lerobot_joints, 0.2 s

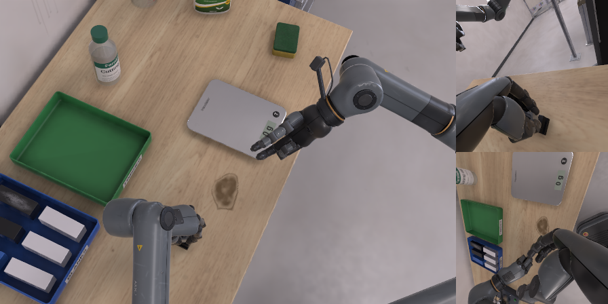R joints 64 34 -41 89 -83 73 -51, 499 147 256, -21 97 -11, 23 -6 -97, 53, tips 17 12 124, 27 82 125, 6 82 124, -13 40 67. L joints 1 63 10 115 104 -94 -62, 428 338 53, 0 -1 -100, 0 100 -1, 10, tips 17 -35 123, 25 -59 124, 6 -65 124, -13 -40 62. Torso joints 655. Camera 88 456 1223, 39 -22 -89, -35 -93 8
{"right_j1.pos": 64.0, "right_j2.pos": 33.9, "right_j3.pos": -41.0, "right_j4.pos": 89.3, "right_j5.pos": -82.9, "right_j6.pos": 72.5, "right_j7.pos": -51.2, "right_grip.pos": 56, "right_thumb_x.pos": 17.0, "right_thumb_y.pos": 11.8, "right_thumb_z.pos": 123.7, "right_index_x.pos": 26.7, "right_index_y.pos": 81.8, "right_index_z.pos": 124.6, "right_middle_x.pos": 5.6, "right_middle_y.pos": 81.8, "right_middle_z.pos": 124.4, "right_ring_x.pos": -13.1, "right_ring_y.pos": 40.3, "right_ring_z.pos": 66.7, "left_j1.pos": 0.7, "left_j2.pos": 63.3, "left_j3.pos": 9.7, "left_j4.pos": 115.4, "left_j5.pos": 104.1, "left_j6.pos": -94.3, "left_j7.pos": -62.3, "left_grip.pos": 10, "left_thumb_x.pos": 16.7, "left_thumb_y.pos": -35.4, "left_thumb_z.pos": 122.7, "left_index_x.pos": 24.5, "left_index_y.pos": -58.5, "left_index_z.pos": 124.3, "left_middle_x.pos": 5.6, "left_middle_y.pos": -65.0, "left_middle_z.pos": 124.0, "left_ring_x.pos": -13.2, "left_ring_y.pos": -40.4, "left_ring_z.pos": 61.6, "t1.pos": 655.4}

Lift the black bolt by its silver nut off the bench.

{"right_j1.pos": 64.0, "right_j2.pos": 33.9, "right_j3.pos": -41.0, "right_j4.pos": 89.3, "right_j5.pos": -82.9, "right_j6.pos": 72.5, "right_j7.pos": -51.2, "right_grip.pos": 56, "right_thumb_x.pos": 17.1, "right_thumb_y.pos": 12.1, "right_thumb_z.pos": 123.8, "right_index_x.pos": 26.7, "right_index_y.pos": 81.2, "right_index_z.pos": 124.6, "right_middle_x.pos": 5.6, "right_middle_y.pos": 82.0, "right_middle_z.pos": 124.4, "right_ring_x.pos": -13.1, "right_ring_y.pos": 40.3, "right_ring_z.pos": 66.4, "left_j1.pos": 0.7, "left_j2.pos": 63.3, "left_j3.pos": 9.8, "left_j4.pos": 115.4, "left_j5.pos": 104.1, "left_j6.pos": -94.4, "left_j7.pos": -62.2, "left_grip.pos": 1, "left_thumb_x.pos": 18.8, "left_thumb_y.pos": -52.7, "left_thumb_z.pos": 115.8, "left_index_x.pos": 23.6, "left_index_y.pos": -47.7, "left_index_z.pos": 120.4, "left_middle_x.pos": 5.6, "left_middle_y.pos": -56.1, "left_middle_z.pos": 120.6, "left_ring_x.pos": -13.2, "left_ring_y.pos": -40.4, "left_ring_z.pos": 58.6, "t1.pos": 655.4}
